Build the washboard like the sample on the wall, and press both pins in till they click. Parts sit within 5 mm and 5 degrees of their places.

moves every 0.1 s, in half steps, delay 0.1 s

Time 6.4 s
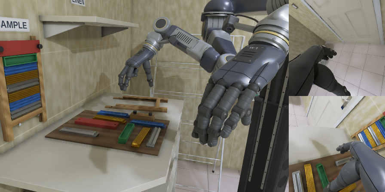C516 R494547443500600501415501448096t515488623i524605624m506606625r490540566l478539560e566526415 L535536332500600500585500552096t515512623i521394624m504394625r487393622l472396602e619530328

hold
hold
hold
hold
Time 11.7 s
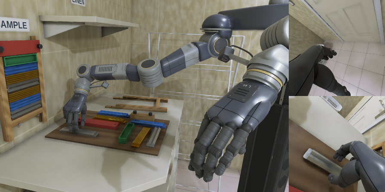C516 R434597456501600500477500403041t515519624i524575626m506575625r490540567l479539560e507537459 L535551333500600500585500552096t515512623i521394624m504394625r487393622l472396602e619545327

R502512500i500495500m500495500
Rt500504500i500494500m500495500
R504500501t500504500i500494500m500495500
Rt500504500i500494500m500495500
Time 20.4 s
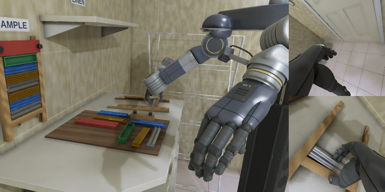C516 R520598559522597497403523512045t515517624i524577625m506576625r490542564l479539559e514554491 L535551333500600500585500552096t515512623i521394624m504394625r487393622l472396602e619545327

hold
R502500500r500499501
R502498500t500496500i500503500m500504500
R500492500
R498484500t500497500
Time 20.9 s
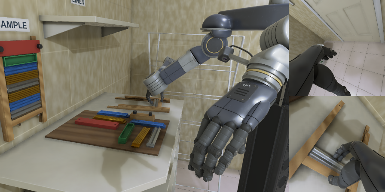C516 R520597559522597497403523512049t515515624i524578625m506579625r490540566l478539559e514554491 L535551333500600500585500552096t515512623i521394624m504394625r487393622l472396602e619545327

R502470498502498510500
R502458489502494522500
R501456471502484524500e490486502
R498460454501474520500e492490491
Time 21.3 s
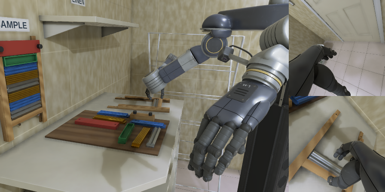C516 R520590557512599499401512509052t515513624i524580625m506581625r490540566l478539559e513553492 L535551333500600500585500552096t515512623i521394624m504394625r487393622l472396602e619545327

R492470442498468514500e479472483
R491482437498466511500e454430479
R491490433497464507500e449412476
R490492431498462502500e462422470
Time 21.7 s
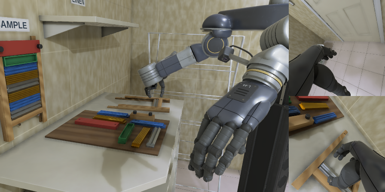C516 R517585544501600501401502484052t515513624i524580625m506581625r490540566l478539559e508544489 L535551333500600500585500552096t515512623i521394624m504394625r487393622l472396602e619545327

R491494433498462500500e474436464
R491496433498462500500e483452458
R491498433498464500500e487462449
R489500433500464500500e495470446
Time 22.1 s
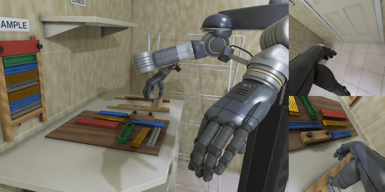C516 R515584529500600500410500456052t515513624i524580625m506581625r490540566l478539559e501530481 L535551333500600500585500552096t515512623i521394624m504394625r487393622l472396602e619545327

R489500435500462500500e498476443
R491500435498462498500e500472443
R491500435498464498500e500456443
R489498435500464500500e505448444
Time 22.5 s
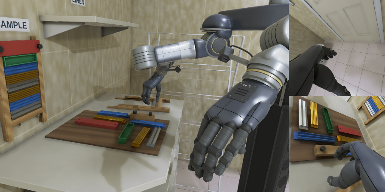C516 R512584514501600500426501432052t515513624i524580625m506581625r490540566l478539559e501524469 L535551333500600500585500552096t515512623i521394624m504394625r487393622l472396602e619545327

R489500433500464500500e509444444
R491502433498464500500e511444445
R491504435498464500500e515454447
R489508435500464500500e522474441
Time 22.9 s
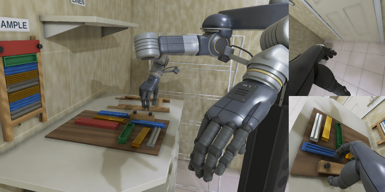C516 R509584498501600500448500414052t515513624i524580625m506581625r490540566l478539559e502512457 L535551333500600500585500552096t515512623i521394624m504394625r487393622l472396602e619545327

R489514435500462500500e530494436
R489520437500464500500e529502442
R493530459500478500500
R499532480498490500500
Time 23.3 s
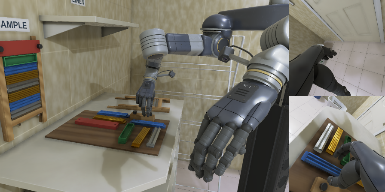C516 R507588484501600501473501404052t515513624i524580625m506581625r490540566l478539559e508509444 L535551332500600500585500552096t515512623i521394624m504394625r487393622l472396602e619545327

R501520494498496500500
R500506500
hold
hold
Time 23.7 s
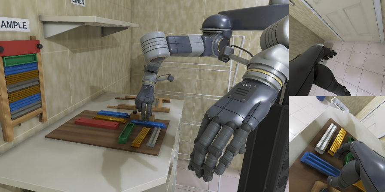C516 R506592483501600500476500403052t515513624i524580625m506581625r490540566l478539559e509511442 L535551333500600500585500552096t515512623i521394624m504394625r487393622l472396602e618545327

R503510504t500505500i500496500m500496500
R505520503t500506500i500495500m500495500
R503526504i500495500m500495500
R502530502500498502500t500504500i500495500m500495500
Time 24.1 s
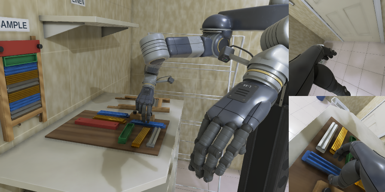C516 R507594483501600500476500403045t515517624i524577625m506577625r490540566l478539559e509513443 L535551332500600500585500552096t515512623i521394624m504394625r487393622l472396602e619545327

R502524502t500504500i500495500m500495500
R502512502t500504500i500495500m500495500
R502504502t500504500i500495500m500495500
Rt500504500i500495500m500495500
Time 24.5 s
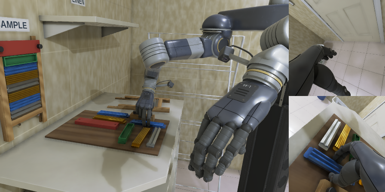C516 R507600483500600500477500403033t515522624i524570625m506570625r490540566l478539559e509517443 L535551333500600500585500552096t515512623i521394624m504394625r487393622l472396602e619545327

Rt500505500i500495500m500495500
Rt500501500i499499500m500499500
Rt501508498i499497499m500498499r500500499l501500499
Rt501515496i499494498m500495497r500500497l501500497
Rt502519495i499491497m500492497
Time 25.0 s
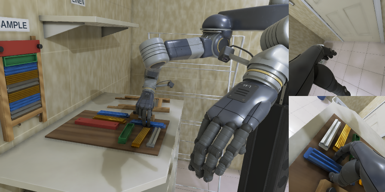C516 R507600483500600500477500403029t515523625i524567626m506567626r490540566l479539559e509517443 L535551333500600500585500552096t515512623i521394624m504394625r487393622l472396602e619545327

Rt501517496r500500497l501500497
R502496502i499490498m499491497r500500497
R502478502l500500498e500482498
R499456504500502500500r500500497l500500498e499468496
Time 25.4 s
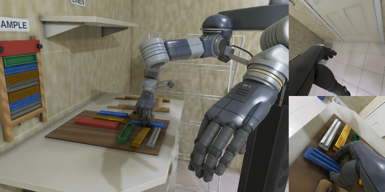C516 R507600483500600500477500403027t515525624i524567625m506567625r490540562l479539556e509517443 L535551333500600500585500552096t515512623i521394624m504394625r487393622l472396602e618545327

R490440522500512500500e493464507
R479434542500520500500t502518495r500501497l500501498e484464525
R469446558500528500500e478468540
R465466569500534500500e475476555
